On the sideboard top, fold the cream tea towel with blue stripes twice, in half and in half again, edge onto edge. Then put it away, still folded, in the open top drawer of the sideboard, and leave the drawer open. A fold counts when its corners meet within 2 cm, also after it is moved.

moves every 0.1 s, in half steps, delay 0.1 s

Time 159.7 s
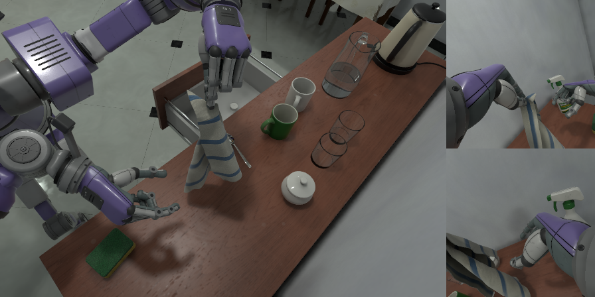C559 R482615295580547537541500409036t515511625i515582626m507544574r490540566e378597251 L501578319494585448476549583000t515463625i517450625m507455563r490457556e467595413

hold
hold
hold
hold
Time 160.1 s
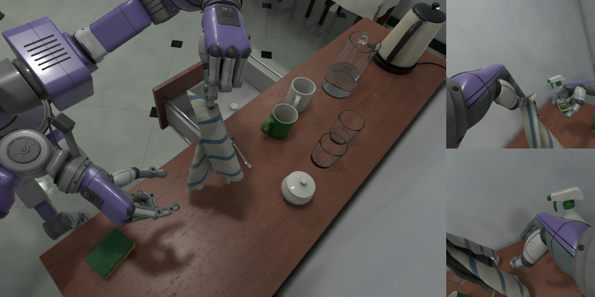C559 R482615295580547537541500409036t515511625i515582626m507544574r490540566e378597251 L501578319494585448476549583000t515463625i517450625m507455563r490457556e467595413

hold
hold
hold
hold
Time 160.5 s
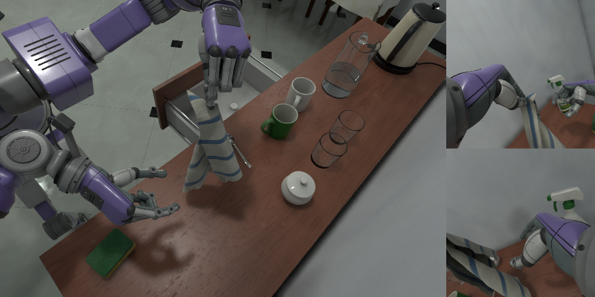C559 R482615295580547537541500409036t515511625i515582626m507544574r490540566e378597251 L501578319494585448476549583000t515463625i517450625m507455563r490457556e467595413

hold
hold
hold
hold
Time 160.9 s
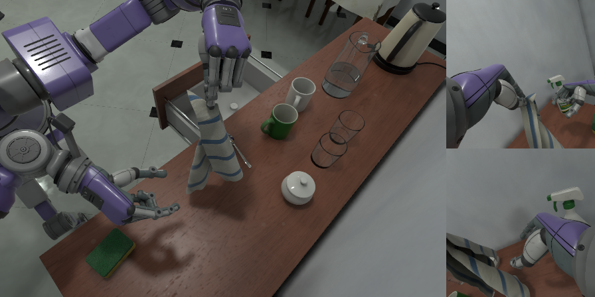C559 R482615295580547537541500409036t515511625i515582626m507544574r490540566e378597251 L501578319494585448476549583000t515463625i517450625m507455563r490457556e467595413

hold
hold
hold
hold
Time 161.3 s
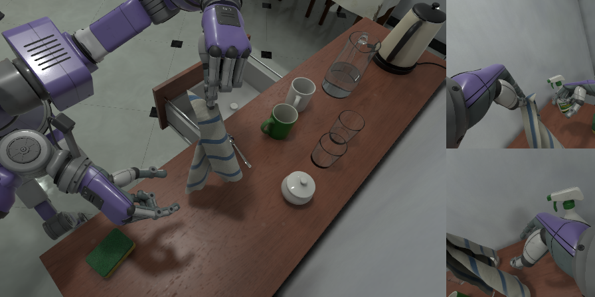C559 R482615295580547537541500409036t515511625i515582626m507544574r490540566e378597251 L501578319494585448476549583000t515463625i517450625m507455563r490457556e467595413

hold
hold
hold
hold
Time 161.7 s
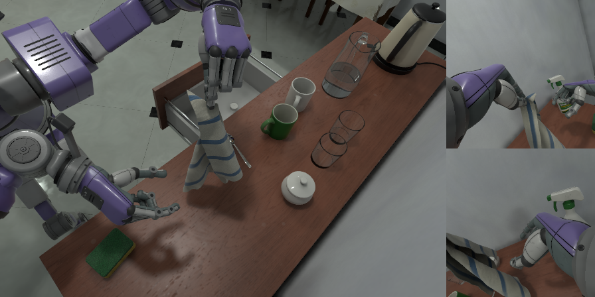C559 R482615295580547537541500409036t515511625i515582626m507544574r490540566e378597251 L501578319494585448476549583000t515463625i517450625m507455563r490457556e467595413

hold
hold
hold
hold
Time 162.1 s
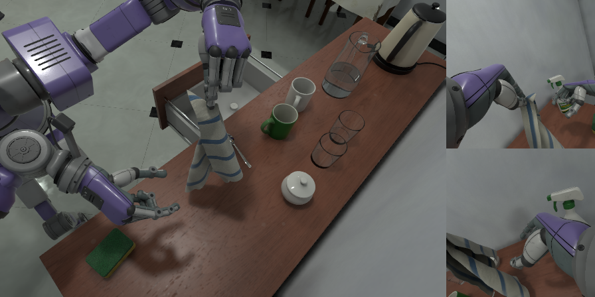C559 R482615295580547537541500409036t515511625i515582626m507544574r490540566e378597251 L501578319494585448476549583000t515463625i517450625m507455563r490457556e467595413

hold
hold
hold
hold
